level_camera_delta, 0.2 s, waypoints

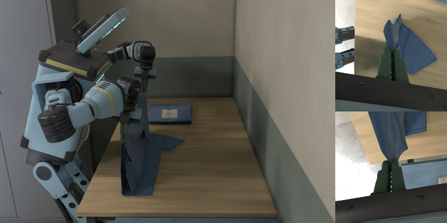R -185 575 1292, -15 99 1, 99 15 -5, 4. L -145 571 1915, -13 99 -1, 99 13 -5, 4. Base. Camera 831, -1 34 94, 100 3 0

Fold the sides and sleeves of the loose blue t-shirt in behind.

R500500500500500500497 L500500500500500500499 B500500500
